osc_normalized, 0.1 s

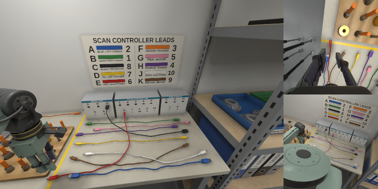R 503 286 95, 0 3 -100, 99 16 1, 30. Base. Camera 246 -10 490, 86 -10 -49, -11 -99 0

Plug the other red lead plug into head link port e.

[-0.004, 0.007, -0.067, 0.000, 0.000, 0.000, 0.50, 0.000, 0.000, 0.000]
